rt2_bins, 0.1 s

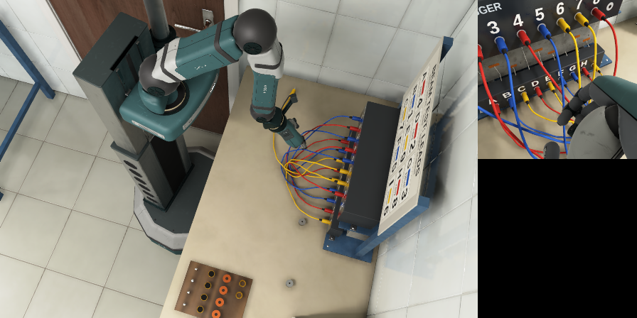R 438 181 1037, 6 64 -77, 76 -53 -38, 14, tips 17 26 106, 17 68 107, 6 44 74. Base. Camera 575 -499 2420, -18 33 -93, 88 47 -1

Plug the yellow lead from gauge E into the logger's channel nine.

0 117 143 117 127 119 147 217 128 128 128 128 128 128 128 128 128 128 128 128
